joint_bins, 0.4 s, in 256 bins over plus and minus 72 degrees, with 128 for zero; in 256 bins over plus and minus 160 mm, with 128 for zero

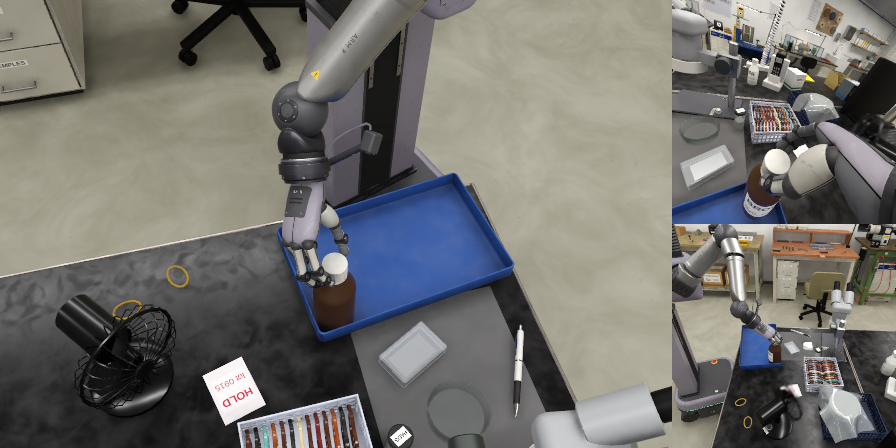R joints 134 2 -56 124 -54 47 103, 409 -436 155, 42 25 -87, 50 -87 0, 38, tips 13 15 104, 20 66 105, 5 66 104, -8 34 54. Torso joints 693. Camera 781 -684 880, -48 32 -82, 55 84 1

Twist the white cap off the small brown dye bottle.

128 128 128 128 128 128 128 159 128 122 129 128 131 128 128 131 129 128 128 129 128
